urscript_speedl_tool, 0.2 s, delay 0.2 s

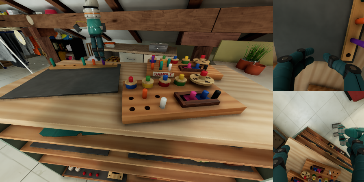R 386 -98 -123, 0 100 0, -85 0 -53, 126, tips 0 -75 146, 12 74 147, -12 74 147. L -172 132 477, 1 100 1, -11 0 99, 20, tips 0 19 145, 12 -18 147, -12 -18 147. Base. Head 46 36. Camera 237, 0 59 81, 100 0 0

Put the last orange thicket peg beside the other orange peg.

speedl(in_tool([0.000, 0.000, 0.000, 0.00, 0.00, 0.00]), a=5) # right
rq_move(0) # right
set_thumb([0.000, 0.000, 0.000]) # right
set_index([0.000, 0.000, 0.000]) # right
set_middle([0.000, 0.000, 0.000]) # right
speedl(in_tool([0.130, 0.188, 0.004, 0.02, 0.03, 0.00]), a=5) # left
rq_move(216) # left
set_thumb([0.000, 0.000, 0.000]) # left
set_index([0.000, 0.000, 0.000]) # left
set_middle([0.000, 0.000, 0.000]) # left
set_base([0.000, 0.000, 0.00])
set_head([0.00, 0.00])
